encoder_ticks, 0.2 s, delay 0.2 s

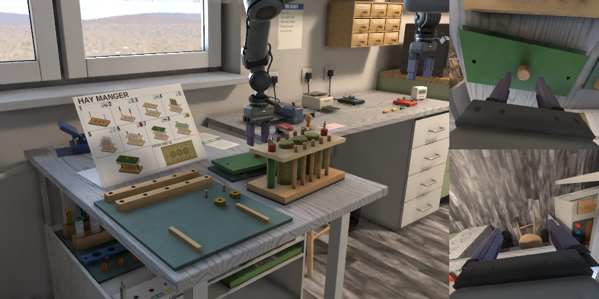R joints 64 73 -85 142 -83 -21 157, 254 -299 1042, 0 0 -100, 0 100 0, 94. L joints 65 44 -105 79 -54 -12 123, 455 313 846, 0 1 -100, 3 100 1, 52. Torso joints 579. Base. Camera -606 1207 1253, 78 -55 -30, -58 -81 0
2771,2882,1080,3666,1102,1812,3838,94,2783,2545,850,2952,1432,1906,3447,52,579,0,0,2048

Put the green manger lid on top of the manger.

2771,2882,1080,3666,1102,1812,3838,94,2741,2506,845,2877,1475,1916,3411,52,579,0,0,2048
